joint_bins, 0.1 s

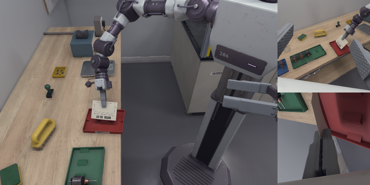R joints 28 81 -66 87 -19 28 -31, 446 -434 91, 47 56 -69, -58 -40 -71, 2. L joints 50 47 -11 131 -62 13 -104, 454 71 517, 28 -94 -17, -92 -21 -31, 104. Torso joints 921. Camera 842 130 827, -55 -48 -69, -66 75 1

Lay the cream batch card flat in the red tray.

133 125 127 123 120 131 122 13 128 128 128 128 128 128 128 255 128
